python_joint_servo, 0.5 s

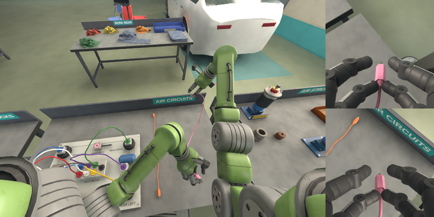R joints 3 14 86 20 68 -136 94, 620 -165 346, 21 26 -94, 77 -63 0, 19, tips 19 -18 147, 18 17 147, -18 9 146, -18 -8 145. L joints -47 -50 89 81 82 -132 80, 212 -144 261, -27 -50 -82, -87 48 0, 19, tips 18 18 147, 18 -17 146, -18 -8 146, -18 11 147. Torso joints 758. Base. Camera 112 -6 819, 63 3 -78, 3 -100 -1
right.servo_j([0.055, 0.245, 1.496, 0.349, 1.182, -2.380, 1.640])
right.gripper.move(0.019)
right.move_thumb(0.019, -0.018, 0.147)
right.move_index(0.018, 0.017, 0.147)
right.move_middle(-0.018, 0.009, 0.146)
right.move_ring(-0.018, -0.008, 0.145)
left.servo_j([-0.822, -0.868, 1.547, 1.419, 1.438, -2.310, 1.394])
left.gripper.move(0.019)
left.move_thumb(0.018, 0.018, 0.147)
left.move_index(0.018, -0.017, 0.146)
left.move_middle(-0.018, -0.008, 0.146)
left.move_ring(-0.018, 0.011, 0.147)
torso.move(0.758)
base.move(0.000, 0.000, 0.000)

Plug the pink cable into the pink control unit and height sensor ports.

right.servo_j([0.057, 0.244, 1.497, 0.350, 1.183, -2.381, 1.638])
right.move_index(0.018, 0.018, 0.147)
right.move_middle(-0.018, -0.013, 0.134)
right.move_ring(-0.018, 0.014, 0.133)
left.servo_j([-0.825, -0.865, 1.545, 1.419, 1.434, -2.307, 1.395])
left.move_thumb(0.018, 0.018, 0.146)
left.move_middle(-0.017, 0.002, 0.142)
left.move_ring(-0.020, 0.000, 0.142)
base.move(-0.056, 0.114, 0.113)
